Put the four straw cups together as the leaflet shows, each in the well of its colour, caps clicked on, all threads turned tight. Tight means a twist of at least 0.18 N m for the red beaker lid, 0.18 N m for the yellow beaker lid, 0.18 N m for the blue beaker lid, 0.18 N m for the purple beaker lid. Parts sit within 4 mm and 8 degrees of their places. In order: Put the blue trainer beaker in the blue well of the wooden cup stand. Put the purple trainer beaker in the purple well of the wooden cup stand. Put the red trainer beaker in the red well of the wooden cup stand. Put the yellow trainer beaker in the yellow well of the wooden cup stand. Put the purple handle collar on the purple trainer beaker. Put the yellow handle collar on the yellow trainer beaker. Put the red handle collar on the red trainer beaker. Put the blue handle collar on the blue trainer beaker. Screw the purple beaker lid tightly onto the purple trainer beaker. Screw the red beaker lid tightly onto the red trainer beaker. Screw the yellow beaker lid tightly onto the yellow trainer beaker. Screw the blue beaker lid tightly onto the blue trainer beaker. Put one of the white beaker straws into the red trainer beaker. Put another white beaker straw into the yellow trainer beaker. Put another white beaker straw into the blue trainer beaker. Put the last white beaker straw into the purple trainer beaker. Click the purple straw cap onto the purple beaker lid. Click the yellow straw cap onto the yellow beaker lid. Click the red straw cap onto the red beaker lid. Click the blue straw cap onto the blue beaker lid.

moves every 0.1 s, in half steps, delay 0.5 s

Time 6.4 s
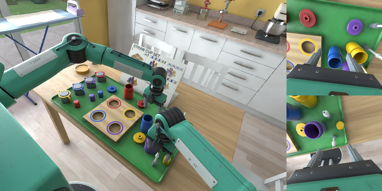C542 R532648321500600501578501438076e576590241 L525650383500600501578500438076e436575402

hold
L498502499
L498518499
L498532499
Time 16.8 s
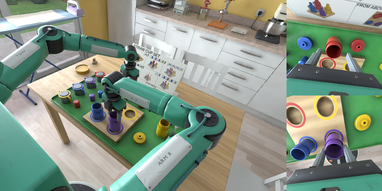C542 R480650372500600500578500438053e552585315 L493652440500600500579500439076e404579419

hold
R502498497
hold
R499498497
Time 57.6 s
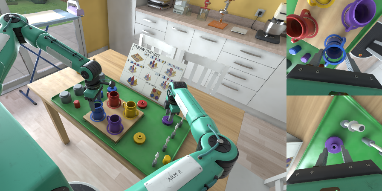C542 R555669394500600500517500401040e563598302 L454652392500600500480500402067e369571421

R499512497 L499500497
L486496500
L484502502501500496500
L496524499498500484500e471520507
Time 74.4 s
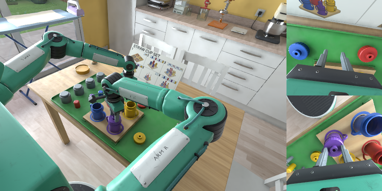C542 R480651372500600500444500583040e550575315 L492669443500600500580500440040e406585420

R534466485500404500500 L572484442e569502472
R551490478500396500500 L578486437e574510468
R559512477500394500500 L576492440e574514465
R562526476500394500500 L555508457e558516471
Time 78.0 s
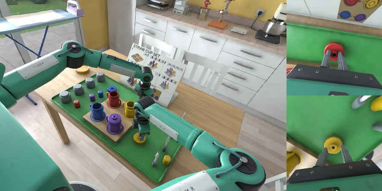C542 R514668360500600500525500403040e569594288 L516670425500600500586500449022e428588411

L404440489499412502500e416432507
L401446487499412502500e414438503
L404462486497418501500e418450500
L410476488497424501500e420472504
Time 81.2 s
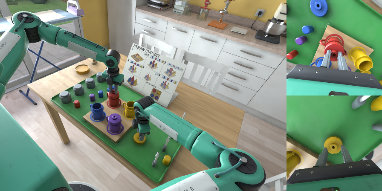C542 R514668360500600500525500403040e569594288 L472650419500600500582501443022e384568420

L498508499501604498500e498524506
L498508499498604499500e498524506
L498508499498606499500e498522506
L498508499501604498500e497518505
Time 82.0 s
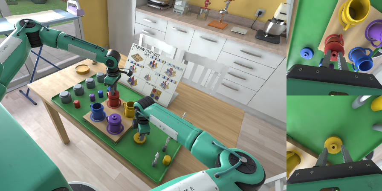C542 R514668360500600500525500403040e569594288 L472651419500600500451500413022e382575423

L497508498501604498500e499520504
L498508499498604499500e498516503
L498508499500608500500e501516503
L497508498501614498500e498518503
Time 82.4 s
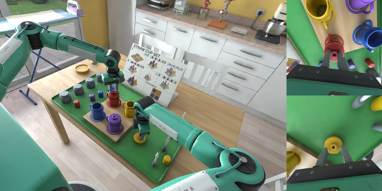C542 R514668360500600500525500403040e569594288 L472651419500600500403500474022e381578423

L496506499498610499500e498518503
L497504501498600499500
L498502499500560500500
L498502499500520500500
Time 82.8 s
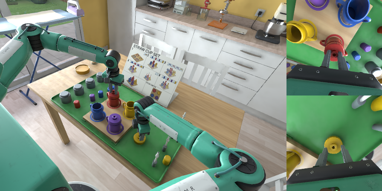C542 R514668360500600500525500403040e569594288 L472651419500600501420499560022e381580424

hold
hold
L496502499500500500512
hold
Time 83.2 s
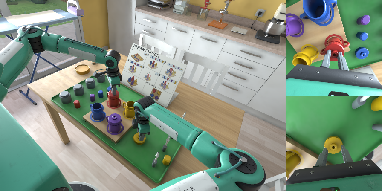C542 R514668360500600500525500403040e569594288 L472651419500600500466500594022e381583424

hold
hold
L498500499498494499500
L498498499498462499500e503498499
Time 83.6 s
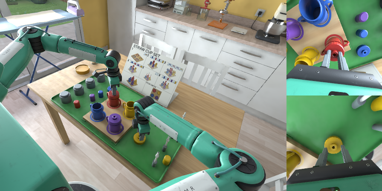C542 R514668360500600500525500403040e569594288 L472651419499600500467500594029e381583424

L498494499500426500500
L498494499500404500500e504488498
L499496497500394500500
L499496497500390500500e507488497
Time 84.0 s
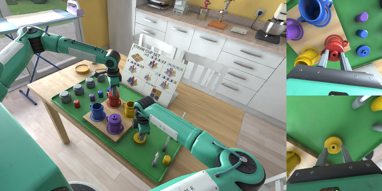C542 R514668360500600500525500403040e569594288 L472651419500600500466500594034e380583424

L498498499500388500500
L499498497499390502500
L499498497499388502500e509488497
L499498497500388500500
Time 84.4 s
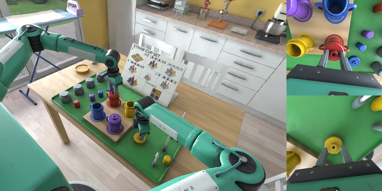C542 R514668360500600500525500403040e569594288 L472651419500600500409500542034e380581424

L499498497500388500500e507488497
L498500499499388502500
L500498500499390502500e509488497
L500498500500388500500
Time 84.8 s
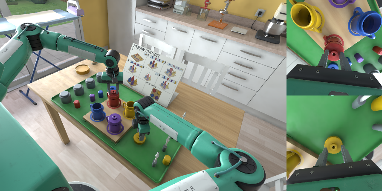C542 R514668360500600500525500403040e569594288 L472651419500600500409500459034e381578423

L498496499500388500500e508486496
L498498499500388500500
L501498498500390500500e511484495
L499498497499388502500
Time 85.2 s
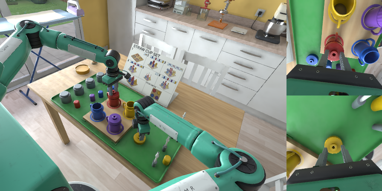C542 R514668360500600500525500403040e569594288 L472651419500600500462500408034e382575422

L498498499499388502500e509484494
L498498499500390500500
L498498499500390500500e509482494
L498498499500394500500
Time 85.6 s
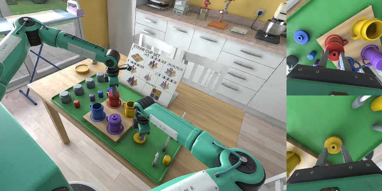C542 R514668360500600500525500403040e569594288 L472651419500600500545500411034e382571421

L498498499500404500500e509484494
L498500499500420500500
L501498498500440500500
L499502497500468500500
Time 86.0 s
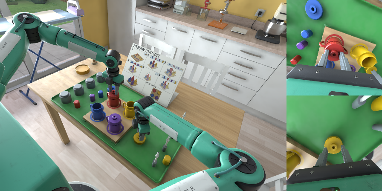C542 R514668360500600500525500403040e569594288 L472651419500600500597500476034e384567420

L498506499500490500466
hold
hold
hold
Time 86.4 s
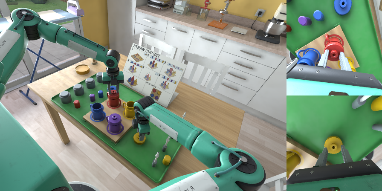C542 R514668360500600500525500403040e569594288 L472651419500600500593500536034e385564419

hold
hold
L498504499501508498500
L498506499501548498500e499512504
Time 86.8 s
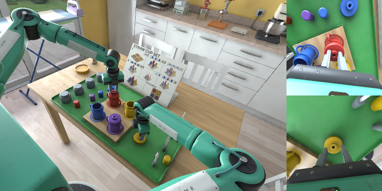C542 R514668360500600500525500403040e569594288 L472651419500600500591500541022e385564419

L498508499501590498500
L498510499500610500500e498530511
L498512499498612499500e499526509
L497514498500612500500e499528509
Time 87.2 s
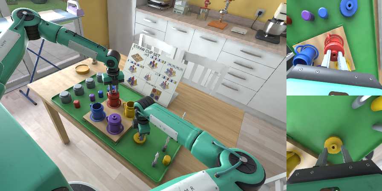C542 R514668360500600500525500403040e569594288 L472651419500600500592500539022e385564419

L497516498500614500500e499530509
L497518498500614500500e497526508
L497520498500612500500e502530508
L497522498500612500500e499532509
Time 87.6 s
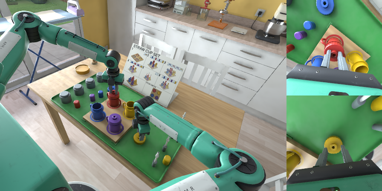C542 R514668360500600500525500403040e569594288 L473651419500600500594500465022e384568420

L496524499500612500500e500528507
L496526499500612500500e503528507
L496526499500612500500e503528507
L496526499500614500500e501524506
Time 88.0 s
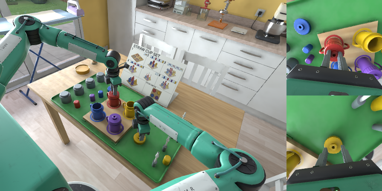C542 R514668360500600500525500403040e569594288 L473651419500600500525500403022e383572422

L496526499502614501500e504524505
L496526499502614501500e501526506
L496526499502614501500e501528506
L494526501500614500500e501526506
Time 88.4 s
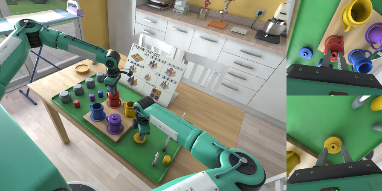C542 R514668360500600500525500403040e569594288 L473652419501600500454501411022e382575423

L494526501499612502500e501526506
L496526499500612500500e502522504
L496526499500608500500e502522504
L497524501500596500500e502522504
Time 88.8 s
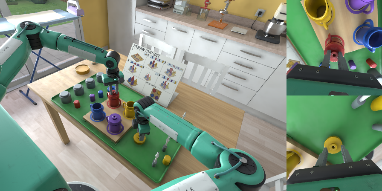C542 R514668360500600500525500403040e569594288 L473652419501600501401501488022e381578423

L497524501500578500500e502522504
L497524501500548500500e503516502
L497524498500520500500
hold
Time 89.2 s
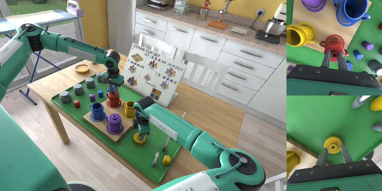C542 R514668360500600500525500403040e569594288 L473652419500600500423500564022e381581424

hold
R498514503 L498512499
R498526506 L498502499497502501500
R498522503 L498500499497484501500
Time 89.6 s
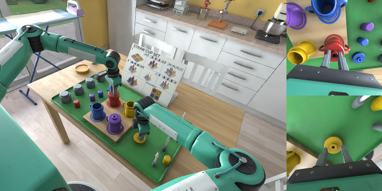C542 R514668360500600500525500403040e569594288 L472652419500600501443499582022e381581424

R498512499 L498500496500468500500
L497502498502476501500
R499500497500500500460 L498500499500490500518
L498500499500498500500
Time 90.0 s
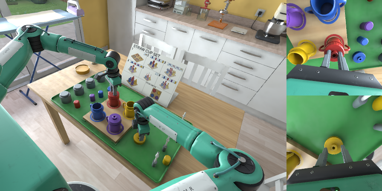C542 R514671361500600500525500403040e569596289 L472652419500600500444500583022e381582424

hold
hold
hold
hold
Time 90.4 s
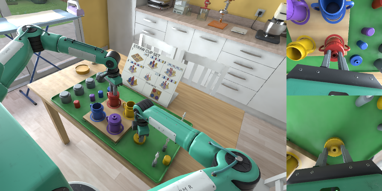C542 R514673361500600500525500403033e569597289 L472652419500600500431500572022e381582424

R500496500501498498500 L498498499500496500500
R499474502501482498500 L498486499500476500500
R494448508500462500500 L499470502500452500500e502482497
R489428524500442500500 L494462516500426500500e496474495
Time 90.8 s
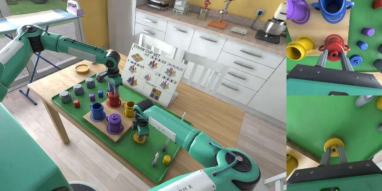C542 R514673361500600500525500403023e569596289 L472652419500600500431500573040e381581424

R481416543500426500500 L491466532500408500500e493480496
R473420562500422500500 L487484549500400500500e494492498
R470430574500420500500 L485502558500398500500e493498500
R467444581500420500500 L485516558500398500500e494504501
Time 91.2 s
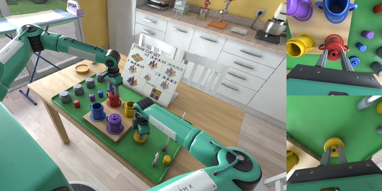C542 R513665363500600500544500410023e569593290 L472648420500600500415500552040e380579424

R464456586500420500500 L486522553500398500500e499508502
R465468585500424500500 L486528553500396500500e503510502
R468482577501432498500 L487530552500396500500e505514503
R476502558503446499500 L488532547500400500500e508512503
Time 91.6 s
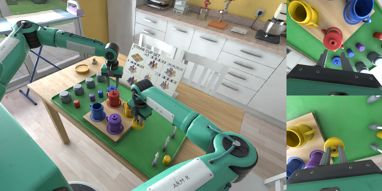C542 R508650375500600500583500445023e563586300 L470645429500600500401500487040e378576423

R484514538503460499500 L489536545500400500500e511512502
R493510517503480499500 L489538541500398500500e512518503
R498502503500494500500 L492540538500398500500e512520503
L492542533500406500500e517520504
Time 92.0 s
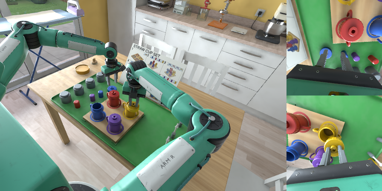C542 R501643393500600499600500498023e551584316 L467652442500600500439500421040e377578423

L492542526500414500500e517522504
L494534516500432500500e515518503
L498526506500450500500e516510501
L499514502502472501500e512508501
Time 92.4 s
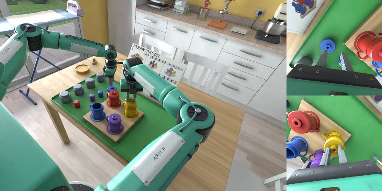C542 R498645399500600499598500517023e548586320 L464662453500600500522500402040e378581424

hold
L499496497500500500500
L501496496
R501500496504500501500
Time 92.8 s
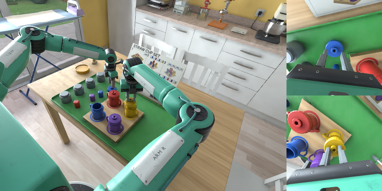C542 R498645399500600499599500517023e548586320 L463669456500600500562500421040e380583424

R504506491522500503500
R506508484537500506500
R504504486527500506500
R501500496
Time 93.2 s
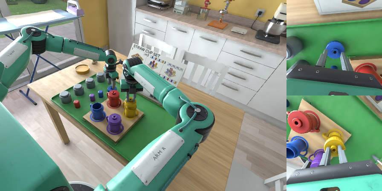C542 R498645399500600500599500517023e548586320 L463670456500600500565500424040e380584424

R496498509497498501500
R496500514492500497500
R497512505479500496500
R501522496467504495500
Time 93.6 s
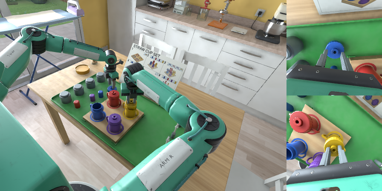C542 R500647397497598518599500517023e555588312 L463669456500600500565500424040e380584424

R501516496478520497500
R499506497493542500500
R501506496500568500500
R501506496500588500500
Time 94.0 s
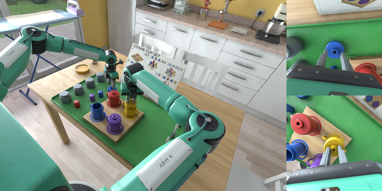C542 R499649399499600507599500517023e552588316 L463669456500600500565500424040e380584424

R501506496500596500500e496492502
R501506496500598500500
R502506494500598500500
R502506494500598500500
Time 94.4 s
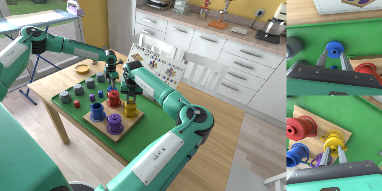C542 R499650399500600501597500477023e548588320 L463669456500600500565500424040e380584424

R502506494500600500500
R501506496500600500500
R501506496500598500500
R501506496500598500500e496490502
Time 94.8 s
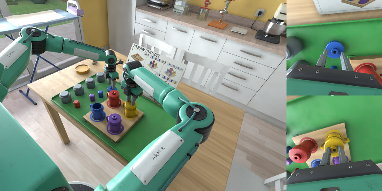C542 R499650399500600500564500423023e548586320 L463670456500600500565500424040e380584424

R502504494500598500500
R502504494500600500500
R501504496500600500500
R499504494500598500500
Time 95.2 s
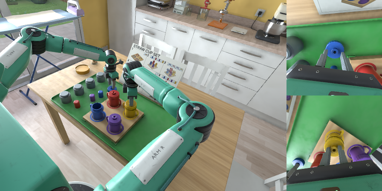C542 R499650399500600500494500400023e547585320 L463670456500600500565500424040e380584424

R499504494500598500500
R501504496502600501500e496492502
R501504496502598501500
R498504496500598500500
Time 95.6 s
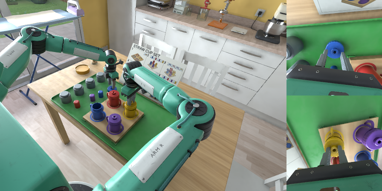C542 R499650399500600500428500431023e547582320 L463670456500600500565500424040e380584424

R499504497500598500500
R499504497500596500500e493488503
R499504497502598501500
R499504497502598501500
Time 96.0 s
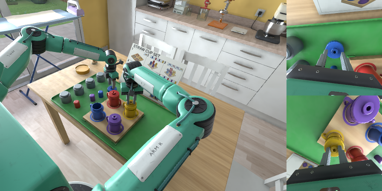C542 R499650399500600500400500499023e546579320 L463669456500600500565500424040e380584424

R499504497500598500500
R499504497500600500500e488480504
R499504497502604501500
R499504497502606501500
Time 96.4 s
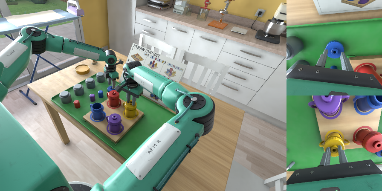C542 R499650399500600500426500567023e545575320 L463669456500600500565500424040e380584424

R499500497500604500500
R499498497500594500500
R499498497501558498500
R502498497503520499500
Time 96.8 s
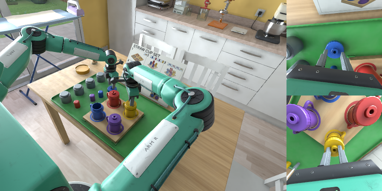C542 R499650399500600500503500600023e543571320 L463670456500600500565500424040e380584424

R502498497
hold
hold
R499498497500500500511
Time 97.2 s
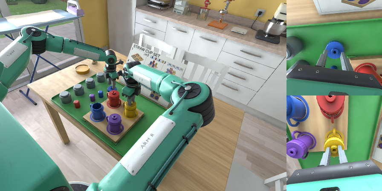C542 R499651399500600499554500584023e541567321 L463670456500600500565500424040e380584424

hold
hold
hold
R499498497500492500500
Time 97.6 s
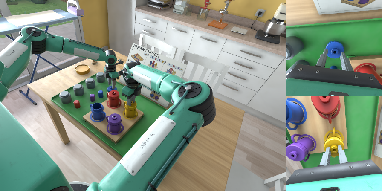C542 R499651399500600500555500583023e541567320 L463670456500600500565500424040e380584424

R499496497500460500500
R499494497500426500500
R499494497500404500500
R499496497500392500500
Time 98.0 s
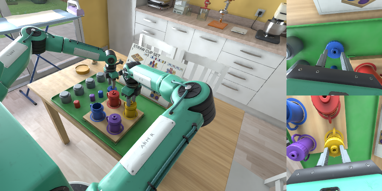C542 R499650399500600500555500584034e541567320 L463670456500600500565500424040e380584424

R501498496498388499500
R501498498501386498500
R499500497500388500500
R501498496500388500500e503516502
